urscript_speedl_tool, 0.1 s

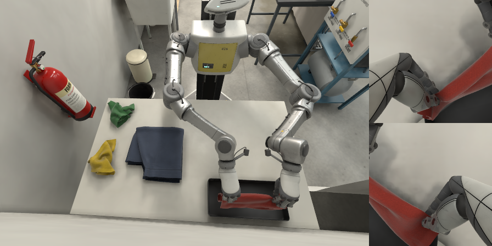R 159 785 76, 2 93 -36, 4 -37 -93, 0, tips 16 37 135, 18 58 136, 7 48 68, -11 47 60. L 342 786 66, -7 93 -36, 18 36 91, 3, tips 16 -35 135, 23 -52 135, 8 -55 137, -12 -52 132. Base. Camera 919, -4 87 49, 100 4 0

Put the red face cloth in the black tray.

speedl(in_tool([-0.008, 0.000, 0.075, 0.00, 0.00, 0.00]), a=5) # right
rq_move(255) # right
set_thumb([0.000, 0.000, 0.000]) # right
set_index([0.000, 0.000, 0.000]) # right
set_middle([0.000, 0.000, 0.000]) # right
set_ring([0.000, 0.000, 0.000]) # right
speedl(in_tool([0.003, -0.004, 0.075, 0.00, 0.00, 0.00]), a=5) # left
rq_move(255) # left
set_thumb([0.000, 0.000, 0.000]) # left
set_index([0.000, 0.000, 0.000]) # left
set_middle([0.000, 0.000, 0.000]) # left
set_ring([0.000, 0.000, 0.000]) # left
set_base([0.000, 0.000, 0.00])
